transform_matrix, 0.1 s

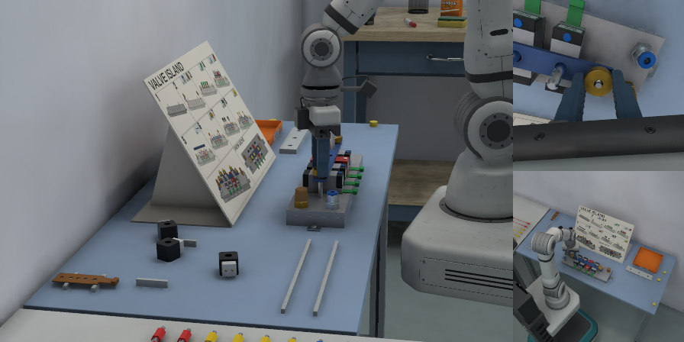R 339 119 89, 0 0 -100, -55 83 0, 27. Camera -178 1516 566, 40 -86 -31, -91 -41 -2
matrix: -0.834 -0.552 0.001 0.339 -0.552 0.834 0.001 0.119 -0.001 0.000 -1.000 0.089; gripper: 0.027

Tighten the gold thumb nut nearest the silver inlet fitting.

matrix: -0.832 -0.554 0.001 0.339 -0.554 0.832 0.001 0.119 -0.001 0.000 -1.000 0.089; gripper: 0.042
